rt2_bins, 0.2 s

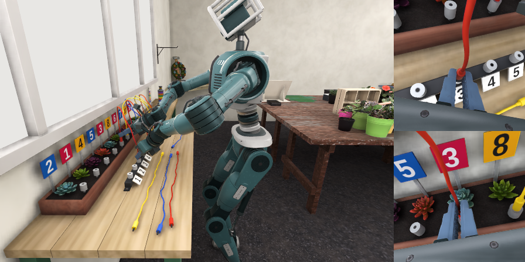R 588 52 115, 88 -1 -47, -1 -100 0, 6. L 477 172 57, 59 -36 -72, -51 -86 1, 12. Base. Camera 241 1014 466, -2 -94 -33, -100 2 1

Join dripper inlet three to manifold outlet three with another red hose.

0 128 128 128 129 127 128 206 128 128 128 127 128 128 205 128 128 128
